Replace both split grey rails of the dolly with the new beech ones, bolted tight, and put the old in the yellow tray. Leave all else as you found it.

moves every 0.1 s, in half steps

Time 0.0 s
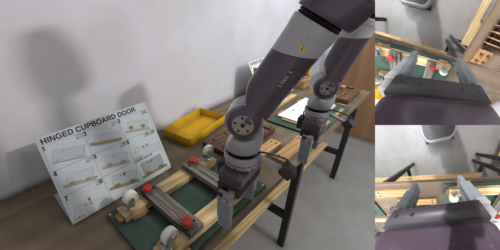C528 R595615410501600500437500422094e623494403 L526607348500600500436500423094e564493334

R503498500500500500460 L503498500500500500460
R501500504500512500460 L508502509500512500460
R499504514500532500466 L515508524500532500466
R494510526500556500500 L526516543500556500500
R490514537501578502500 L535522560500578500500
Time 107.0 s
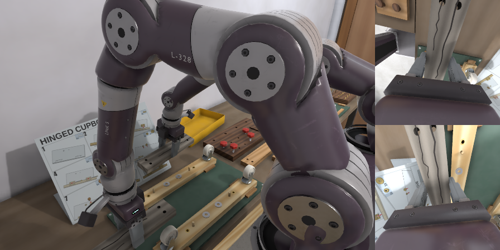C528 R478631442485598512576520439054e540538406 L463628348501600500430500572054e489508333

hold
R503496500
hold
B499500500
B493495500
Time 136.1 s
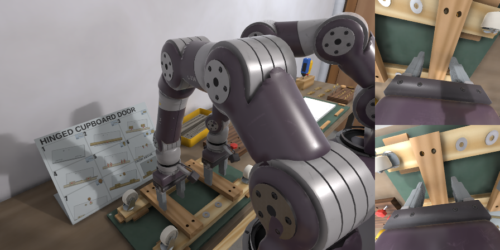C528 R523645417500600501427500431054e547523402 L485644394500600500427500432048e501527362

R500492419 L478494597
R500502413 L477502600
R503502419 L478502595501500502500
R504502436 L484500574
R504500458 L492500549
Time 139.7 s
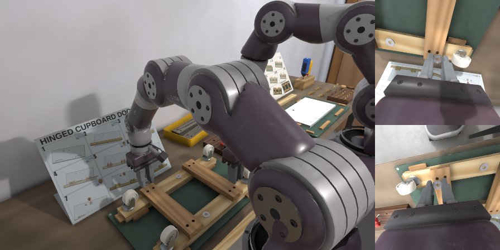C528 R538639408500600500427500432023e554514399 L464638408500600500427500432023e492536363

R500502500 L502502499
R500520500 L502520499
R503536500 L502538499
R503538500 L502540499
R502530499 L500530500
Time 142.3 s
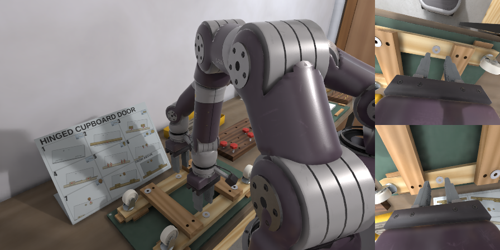C528 R490643431501600500428500430036e536541404 L511643386499600500428500431036e518520362

hold
R499498498
hold
R500502497 L502502499
R500524500 L502522499
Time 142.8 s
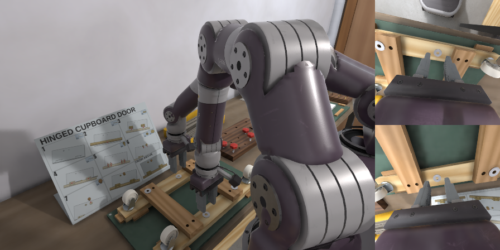C528 R489644431500600500428500430036e536542404 L513643385500600500428500431036e518521363

R501544502500502500500 L500544497500502497500
R501546502 L499546498
R500536500 L499534498
R502520499501500502500 L502518499
L503504497
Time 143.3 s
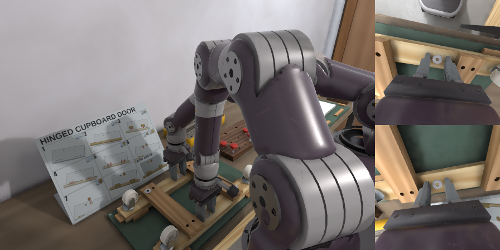C528 R489654432500600500427500431036e535552405 L512653385501600500427501431036e517529365

hold
hold
hold
R502500496500500500464 L502500499500500500464
hold
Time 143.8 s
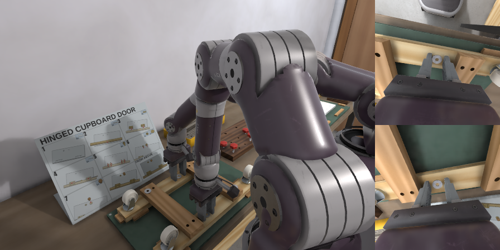C528 R489654431500600500428500431023e535552405 L512653385500600500427500432023e517529365

hold
hold
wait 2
R502476499 L502476499
R504452502 L499452496
R517436514 L486438483
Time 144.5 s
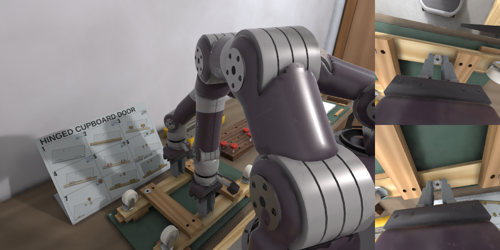C528 R489649432500600500428500431023e536547404 L512648385501600501427501432023e517524364

R538438526 L470440468
R550456541 L454458452
R558478550 L445478444
R553490547 L450490450
R541492536 L462492461
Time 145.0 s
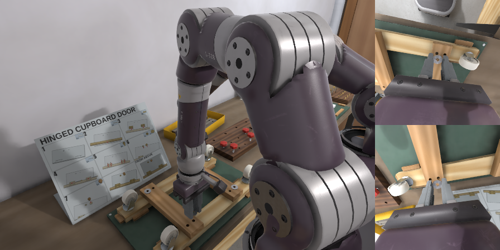C528 R501640443499600500428499431023e543536411 L501639374501600501427501432023e508515355

R523494518 L481496477
L494498490
hold
R502498499
R502502499 L502502499
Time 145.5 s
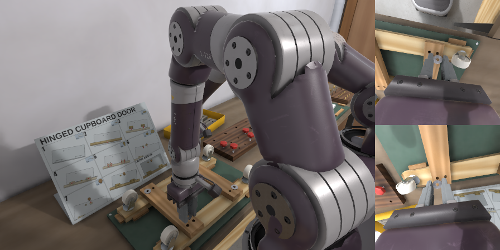C528 R504639445500600500428500431023e544535413 L498638371501600500427501432023e506514353

R502518499 L502520499
R502536499 L500538500
R500540500 L500540500
R500532500 L500532500500500503500
R502516499 L502516499
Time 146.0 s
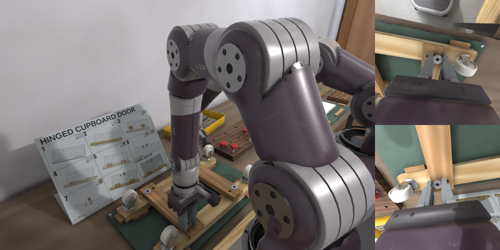C528 R504647445500600500428500431023e543542413 L498647371500600499427500432023e505522357

R503502497500500500510 L502502499501500502510
hold
hold
hold
hold
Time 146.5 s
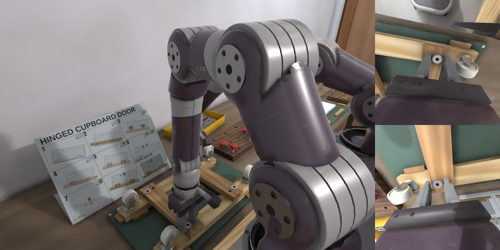C528 R504648445500600500428500431033e543542414 L498647371500600500427500432033e505522357

hold
hold
R502474499 L503474497
R503448497501496502500 L501448502500504500500
R510432494501474502500 L499434524500524500500
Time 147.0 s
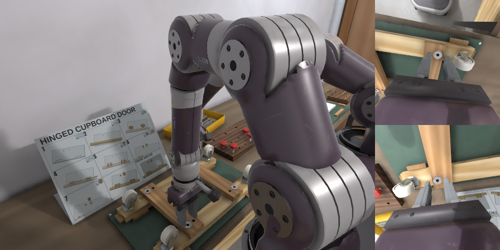C528 R504641445499600500430500428033e544537413 L498640372500600500425500434033e506517355

R521432490500448500510 L500434550500550500510
R531456490499424498500 L499456579499576498500
R538480489500406497500 L499480601499594498500
R539492488500398497500 L498494606500602500500
R539492488500396500500 L497494608500604500500
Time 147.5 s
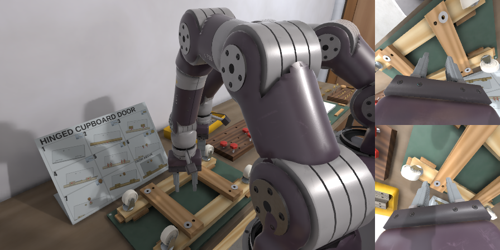C528 R513633443499600500503500400043e549525412 L497632396500600499400500508043e510515360

R541492486500396500500 L500492605502604499500
R538492486502402499500 L500492599503598500500
R529494488502422499500 L499494579503578500500
R521496490500446497500 L498496554503554500500
R510496494500470497500 L499498530503530500500
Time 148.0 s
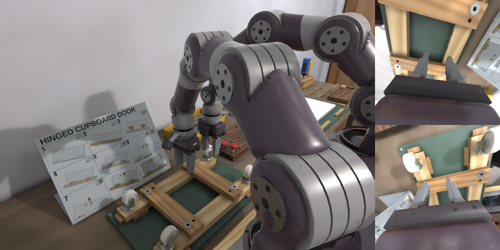C528 R520632440500600500567500426043e553519411 L497631417500600499430501571043e512526369

hold
R500498497500500500500
hold
hold
hold
B500497500
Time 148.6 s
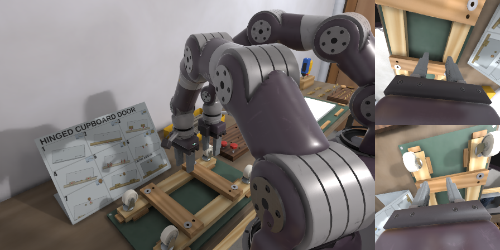C528 R521632440500600500569500427043e553519411 L497631418500600500431500573043e512526369

B501489500
B501478500
B502467500
B503457500
B503449499
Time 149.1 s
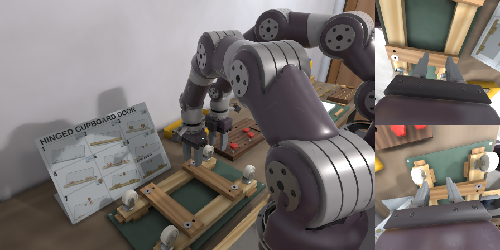C528 R530631450500600500568500427043e562519421 L506631428500600500431500573043e521526379

B504442499
B504437500
B504434500
B504436499
B504437499
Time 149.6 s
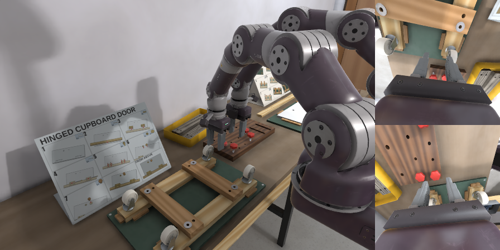C528 R553632475500600500568500427043e585519446 L529631453500600500431500573043e544526404

B504441500
B503447500
B502457500
B502466500
B502477499
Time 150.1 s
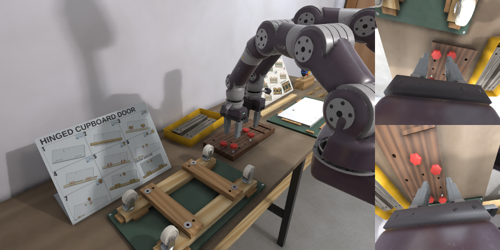C528 R571632495500600499568500427043e603519465 L547631473500600500431500573043e562526423

B501489499
hold
hold
hold
hold
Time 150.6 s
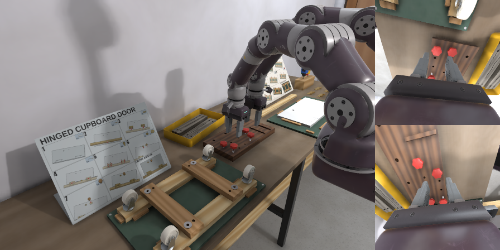C528 R572631496500600500568500427043e605519467 L548631474500600500431500573043e564526425

hold
hold
hold
hold
R500520497 L502520496
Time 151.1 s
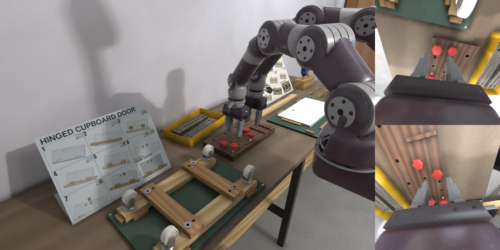C528 R573632496500600500568500427043e605519467 L549631474500600500431500573043e564526425

R502542499 L503542497
R503560500 L504558499
R501564502501498502500 L503562500
R502556499 L502554499
R502540496 L502538496
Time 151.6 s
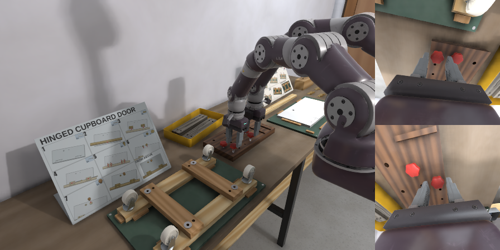C528 R573646497500600499569499427043e602531470 L549645475500600500431500573043e563538428

R500518497 L502520496
R500504497
R500498497 L500498497
hold
hold
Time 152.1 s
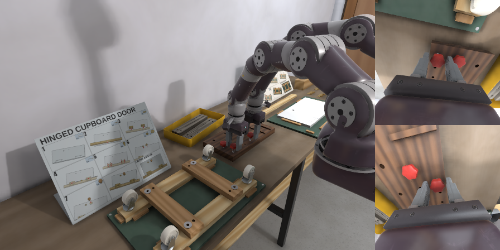C528 R573649496500600500569500427043e602533470 L550648474500600500431500573043e563540429

R502498499502500499460 L500498497500500500460
R502498499502500499460 L500498497500500500460
R500498497500500500462 L500498497500500500462
hold
hold
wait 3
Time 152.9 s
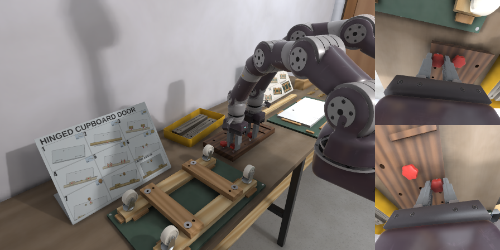C528 R573649497500600500569500427029e602533470 L550648474500600500431500573029e563540429

R500478497 L502478499
R502458499500498500500 L499456498
R504432502500492500500 L492430491500490500500
R506420508500480500500 L480418483500474500500
R512434521500446500500 L453434466500442500500
